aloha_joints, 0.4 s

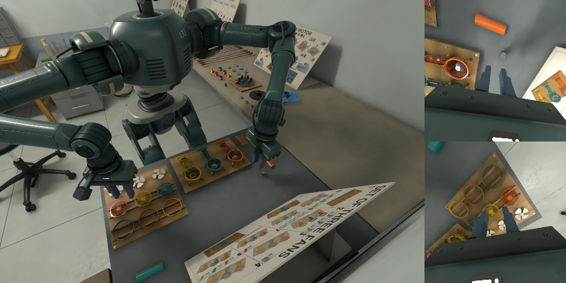R joints 112 84 -122 129 -95 80 -93, 325 -339 92, 0 0 -100, -67 -74 0, 32. L joints 97 16 -115 81 -78 68 139, 501 56 59, -1 -1 -100, 98 -22 0, 20. Torso joints 379. Base. Camera 730 -356 592, -54 48 -69, 67 74 -2
[1.699, 0.278, -2.005, 1.419, -1.364, 1.192, 2.426, 0.18, 1.950, 1.459, -2.129, 2.253, -1.657, 1.400, -1.616, 0.29, 0.379, 0.000, 0.000, 0.000]

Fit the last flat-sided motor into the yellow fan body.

[1.650, 0.279, -2.015, 1.328, -1.370, 1.177, 2.359, 0.18, 1.950, 1.459, -2.129, 2.253, -1.657, 1.400, -1.616, 0.29, 0.379, 0.000, 0.000, 0.000]
